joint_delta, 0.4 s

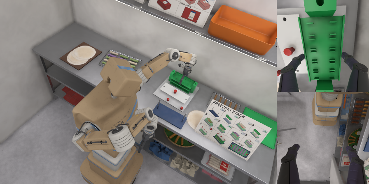R joints 136 -1 -103 107 -61 39 113, 282 -32 242, 0 0 -100, 0 100 0, 126, tips 0 -74 146, 0 74 147. L joints -42 114 -12 53 -47 46 -14, 237 743 90, 0 0 -100, 7 100 0, 101, tips 0 60 147, 0 -57 147. Torso joints 533. Base. Camera 443 -581 1414, -27 57 -78, 85 53 9

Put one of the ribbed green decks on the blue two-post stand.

R500501500501500500500500 L532510481505479507488483t500487501i500519501
